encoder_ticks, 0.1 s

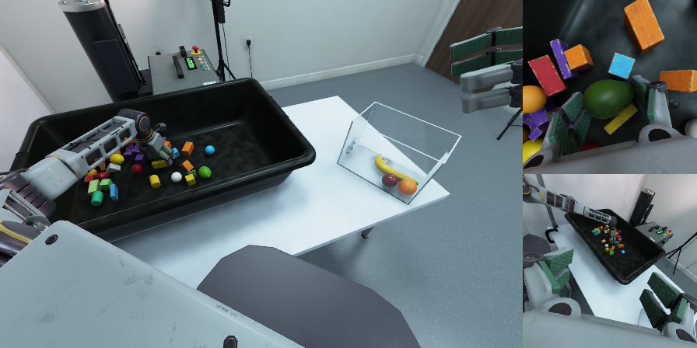R joints 60 38 -24 107 -70 89 -25, 510 -91 550, -1 85 -52, 100 -1 -4, 112. L joints 14 63 -17 69 61 -64 -3, 549 701 36, 25 12 -96, 13 -99 -9, 78. Torso joints 172. Camera 97 34 705, 60 27 -75, 41 -91 0
2727,2485,1779,3264,1251,3064,1768,112,2208,2767,1857,2837,2745,1316,2015,78,172

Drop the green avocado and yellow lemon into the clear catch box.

2727,2486,1779,3264,1251,3064,1768,112,2205,2775,1862,2848,2749,1307,2020,68,172
